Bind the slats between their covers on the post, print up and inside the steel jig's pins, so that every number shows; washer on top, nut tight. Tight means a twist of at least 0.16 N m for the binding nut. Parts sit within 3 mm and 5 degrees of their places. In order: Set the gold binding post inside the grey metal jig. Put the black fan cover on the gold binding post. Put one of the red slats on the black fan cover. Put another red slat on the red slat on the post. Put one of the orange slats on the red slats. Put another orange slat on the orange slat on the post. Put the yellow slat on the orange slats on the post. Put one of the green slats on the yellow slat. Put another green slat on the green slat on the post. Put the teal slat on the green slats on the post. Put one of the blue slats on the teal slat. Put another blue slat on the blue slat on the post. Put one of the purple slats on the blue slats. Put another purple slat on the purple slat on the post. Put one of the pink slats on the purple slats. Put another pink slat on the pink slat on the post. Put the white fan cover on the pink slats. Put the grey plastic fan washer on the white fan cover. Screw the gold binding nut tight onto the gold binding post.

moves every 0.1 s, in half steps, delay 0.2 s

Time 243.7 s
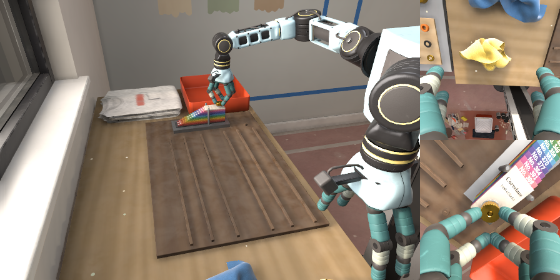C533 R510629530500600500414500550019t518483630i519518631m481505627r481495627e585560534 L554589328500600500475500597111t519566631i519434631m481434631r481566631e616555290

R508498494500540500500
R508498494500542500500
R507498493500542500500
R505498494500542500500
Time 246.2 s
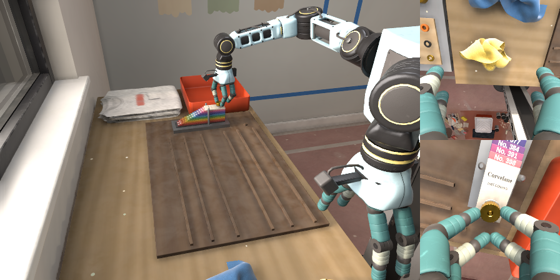C533 R511629528500600500452500588023t518481631i519520631m481507628r481493628e586558535 L554589328500600500475500597111t519566631i519434631m481434631r481566631e616555290

Rt501494500i500506500m500517503r500483503
hold
Rm500505501r500494501
R501496499m500503500
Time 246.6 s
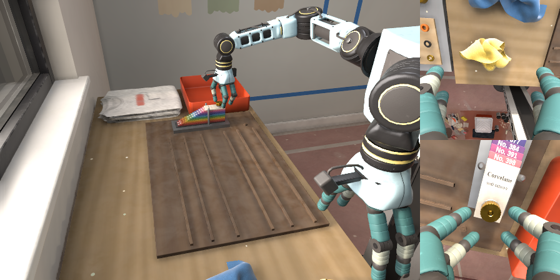C533 R511629528500600500452500588046t518469631i519531631m481525630r481475630e586558535 L554589328500600500475500597111t519566631i519434631m481434631r481566631e616555290

R501480499
R503460500
R506436500
R508418500e511484502
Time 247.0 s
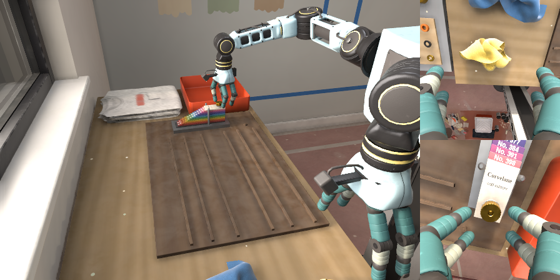C533 R511629528500600500452500588045t519470631i519531631m481530631r481470631e586558535 L554589328500600500475500597111t519566631i519434631m481434631r481566631e616555290

R516408501e519480503
R521404503
R527406506
R530410506
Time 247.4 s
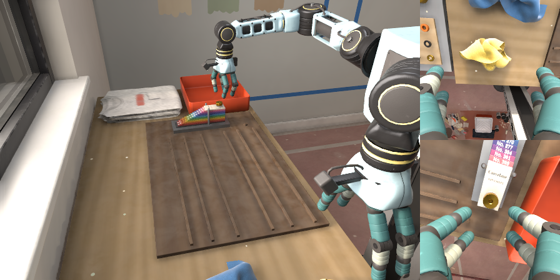C533 R512617528500600501452499588045t519470631i519531631m481530631r481470631e588555535 L554589328500600500475500597111t519566631i519434631m481434631r481566631e616555290

R527422506
R521440503
R513464501
R507482501
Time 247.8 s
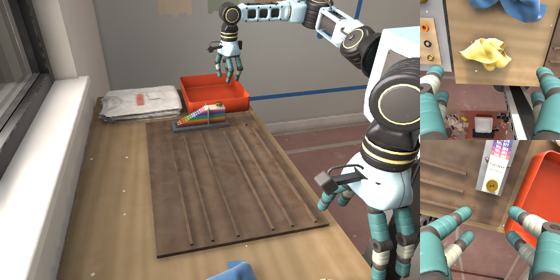C533 R516602529500600501452499588045t519470631i519531631m481530631r481470631e593550535 L554589328500600500475500597111t519566631i519434631m481434631r481566631e616555290

hold
hold
hold
hold
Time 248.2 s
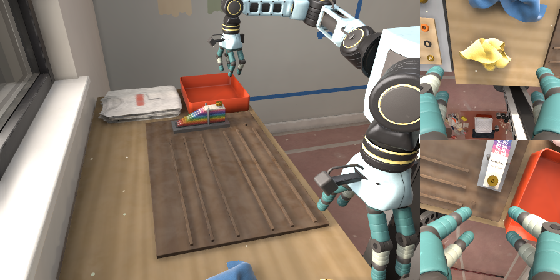C533 R517598529500600500452500588045t519470631i519531631m481530631r481470631e594548535 L554589328500600500475500597111t519566631i519434631m481434631r481566631e616555290

hold
hold
hold
hold
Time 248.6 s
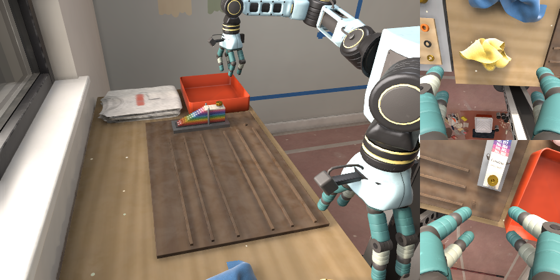C533 R517598529500600500452500588045t519470631i519531631m481530631r481470631e594548535 L554589328500600500475500597111t519566631i519434631m481434631r481566631e616555290

hold
hold
hold
hold
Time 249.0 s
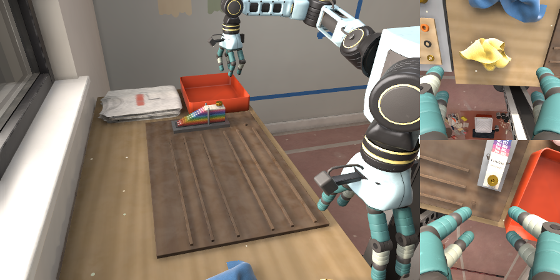C533 R517598529500600500452500588045t519470631i519531631m481530631r481470631e594548535 L554589328500600500475500597111t519566631i519434631m481434631r481566631e616555290

done
